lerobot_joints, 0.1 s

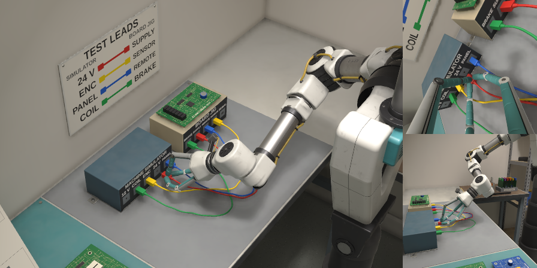R joints 54 32 -109 107 -6 -75 -73, 581 -47 50, 76 0 -65, -65 0 -76, 5, tips 0 0 197, 12 7 199, -11 6 199. Torso joints 472. Base. Camera -284 1001 1407, 44 -61 -66, -81 -59 1
{"j1.pos": 54.3, "j2.pos": 32.3, "j3.pos": -108.9, "j4.pos": 107.1, "j5.pos": -5.5, "j6.pos": -75.2, "j7.pos": -72.5, "grip.pos": 3, "thumb_x.pos": 0.0, "thumb_y.pos": -0.1, "thumb_z.pos": 196.8, "index_x.pos": 11.5, "index_y.pos": 7.3, "index_z.pos": 198.9, "middle_x.pos": -11.1, "middle_y.pos": 6.1, "middle_z.pos": 198.9, "t1.pos": 471.8, "forward.pos": 0.0, "left.pos": 0.0, "turn_left.pos": 0.0}

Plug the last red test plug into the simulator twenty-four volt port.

{"j1.pos": 54.4, "j2.pos": 32.2, "j3.pos": -108.8, "j4.pos": 107.1, "j5.pos": -5.1, "j6.pos": -75.2, "j7.pos": -72.8, "grip.pos": 10, "thumb_x.pos": 0.0, "thumb_y.pos": 3.9, "thumb_z.pos": 195.4, "index_x.pos": -20.4, "index_y.pos": -1.0, "index_z.pos": 184.8, "middle_x.pos": 22.0, "middle_y.pos": -1.9, "middle_z.pos": 183.9, "t1.pos": 471.8, "forward.pos": 0.0, "left.pos": 0.0, "turn_left.pos": 0.0}
